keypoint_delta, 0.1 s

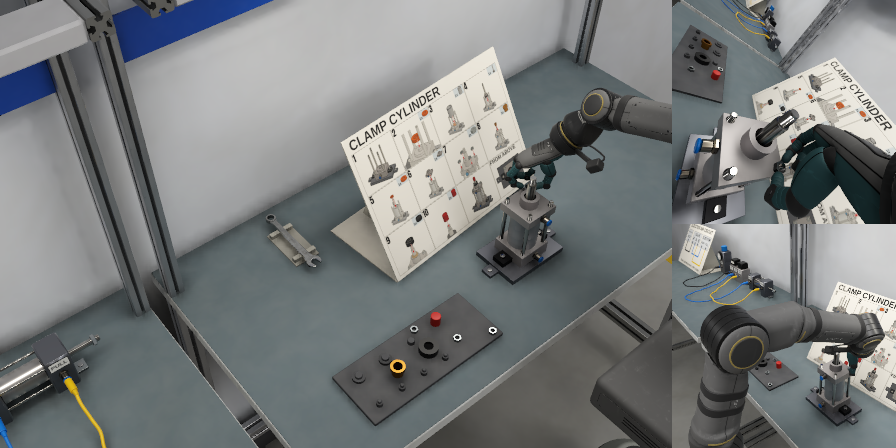R 328 1084 1111, 0 100 0, -99 0 14, 8, tips 15 25 90, 15 53 92, 5 37 62. Base. Camera 1220, -2 72 69, 100 3 0

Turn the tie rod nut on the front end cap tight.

R500500500495500500504500499t491501500i509498500m500500500 B500500500
